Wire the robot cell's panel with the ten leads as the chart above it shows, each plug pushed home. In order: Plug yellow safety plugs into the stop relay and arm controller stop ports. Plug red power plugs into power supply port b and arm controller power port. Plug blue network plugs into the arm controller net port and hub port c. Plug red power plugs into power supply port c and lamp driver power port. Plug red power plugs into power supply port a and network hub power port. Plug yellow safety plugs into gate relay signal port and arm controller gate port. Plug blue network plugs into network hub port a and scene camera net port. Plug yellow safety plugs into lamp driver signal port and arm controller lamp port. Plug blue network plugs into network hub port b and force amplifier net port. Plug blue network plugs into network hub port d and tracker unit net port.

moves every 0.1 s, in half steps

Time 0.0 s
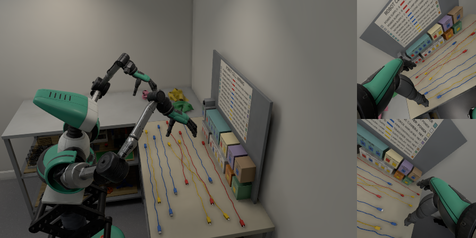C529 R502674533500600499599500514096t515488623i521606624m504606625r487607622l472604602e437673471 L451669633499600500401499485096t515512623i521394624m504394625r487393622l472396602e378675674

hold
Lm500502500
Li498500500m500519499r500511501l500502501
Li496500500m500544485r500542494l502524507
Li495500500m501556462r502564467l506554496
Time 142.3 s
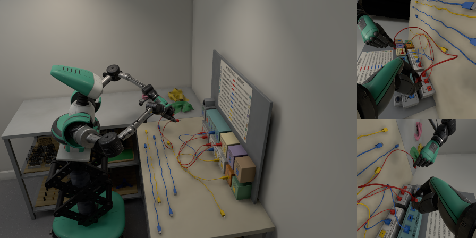C529 R492715640569571511484500599002t513534625i516558626m507545563r490543556l478542551e419694540 L484732685569571515479500598002t515465624i516440625m507455563r490457556l478459551e383682754

R515506567501492498500 L521530473t502488497i501512496
R509504547501496498500 L514520483t501493498i501508498l500499500
R502502521 L505512491i501507498l501500500
R500498506 L501502496499502497500t501493498r500501501l501500501
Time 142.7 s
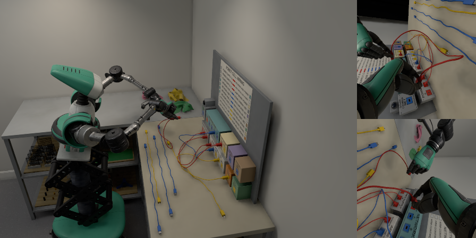C529 R494716648569571513481501598002t513534625i516558626m507545563r490543556l478542551e425693547 L487736682569571514480500598003t515465624i516440626m507455563r490457556l478458551e387683751

Lm500500501
R500500500 L498498499500500500500
L498500499
hold
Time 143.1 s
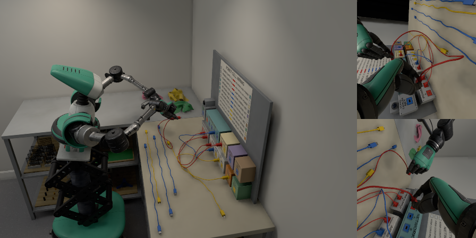C529 R494716648569571513481500598002t513534625i516558626m507545563r490543556l478542551e425693548 L487736681569571514481500598003t515465624i516440626m507455564r490457557l478459552e387683752

hold
hold
hold
R497498501
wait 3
B502501500
B508501500
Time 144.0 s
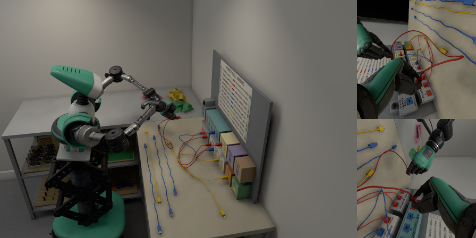C529 R494716649570571513481500598002t513534625i516558626m507545563r490543556l478542551e426693548 L487735681570570514481500598003t515465624i516440626m507455564r490457557l478459552e388683752

B516501500
L506502502 B524502500
B529503500
B531503500
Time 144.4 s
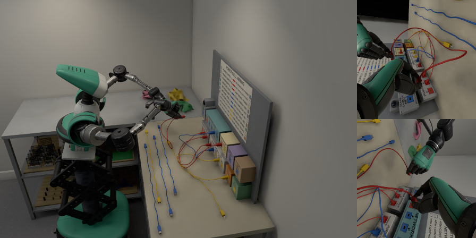C529 R503716651570571513481500598002t513534625i516558626m507545563r490543556l478542551e434693550 L496735684570571514481500598003t515465624i516440626m507455564r490457557l478459552e396683754

B530502500
B527502500
B521502500
B512501500
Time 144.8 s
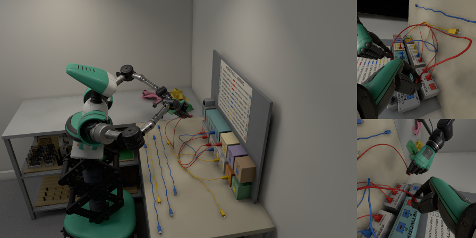C529 R514716654569571513481500598002t513534625i516558626m507545563r490543556l478542551e444693553 L507736687569571514481500598003t515465624i516440626m507455564r490457557l478459552e407683757

hold
R492496498
hold
hold
